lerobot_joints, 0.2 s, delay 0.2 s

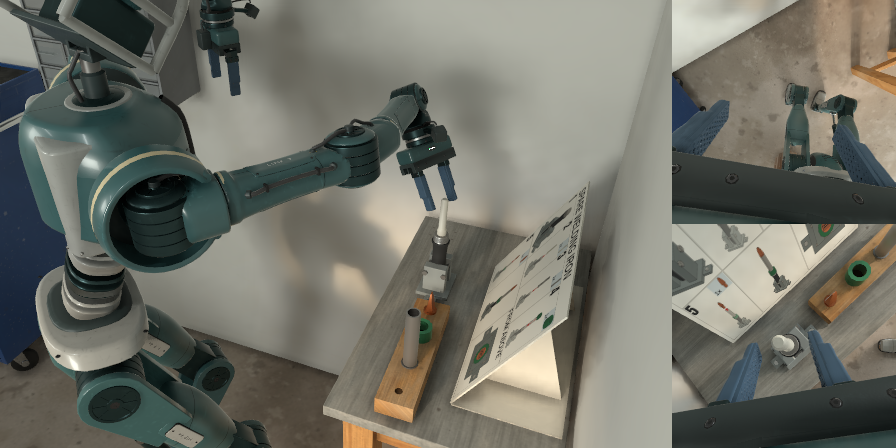R joints 92 2 -99 45 -109 102 -57, 612 -140 221, 8 -52 -85, -99 -14 -1, 50. L joints -13 124 39 122 -50 89 -132, 321 266 396, 0 0 -100, 0 -100 0, 110. Torso joints 384. Base. Camera -70 -976 894, 38 73 -57, 88 -48 -1
{"right_j1.pos": 91.5, "right_j2.pos": 1.8, "right_j3.pos": -99.3, "right_j4.pos": 44.5, "right_j5.pos": -108.8, "right_j6.pos": 101.8, "right_j7.pos": -57.0, "right_grip.pos": 45, "left_j1.pos": -13.2, "left_j2.pos": 124.2, "left_j3.pos": 39.1, "left_j4.pos": 122.2, "left_j5.pos": -50.2, "left_j6.pos": 89.3, "left_j7.pos": -132.2, "left_grip.pos": 100, "t1.pos": 383.7, "forward.pos": 0.0, "left.pos": 0.0, "turn_left.pos": 0.0}

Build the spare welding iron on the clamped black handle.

{"right_j1.pos": 98.0, "right_j2.pos": 17.7, "right_j3.pos": -98.7, "right_j4.pos": 74.6, "right_j5.pos": -104.6, "right_j6.pos": 102.3, "right_j7.pos": -55.1, "right_grip.pos": 45, "left_j1.pos": -13.3, "left_j2.pos": 124.1, "left_j3.pos": 39.1, "left_j4.pos": 122.3, "left_j5.pos": -50.3, "left_j6.pos": 89.2, "left_j7.pos": -132.2, "left_grip.pos": 100, "t1.pos": 384.4, "forward.pos": -0.1, "left.pos": 0.0, "turn_left.pos": 0.0}
